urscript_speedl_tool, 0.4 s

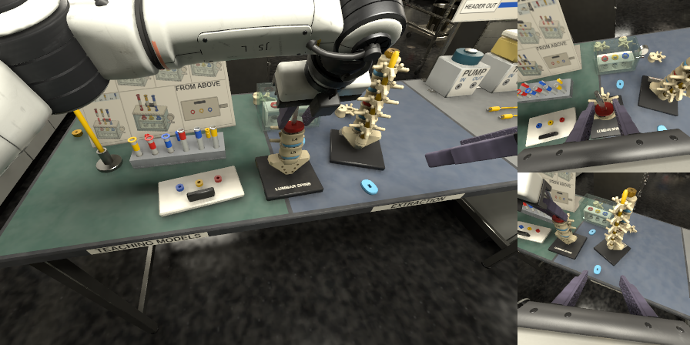R 326 258 295, -24 78 57, 92 -1 40, 75. L 73 272 410, -12 82 56, 98 1 20, 43. Base. Head 5 46. Camera 441, 0 72 69, 100 0 0

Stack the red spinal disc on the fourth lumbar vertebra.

speedl(in_tool([0.000, 0.000, 0.000, 0.00, 0.00, 0.00]), a=5) # right
rq_move(105) # right
speedl(in_tool([-0.005, 0.000, 0.007, 0.00, 0.00, 0.00]), a=5) # left
rq_move(90) # left
set_base([0.000, 0.000, 0.000])
set_head([0.00, 0.00])
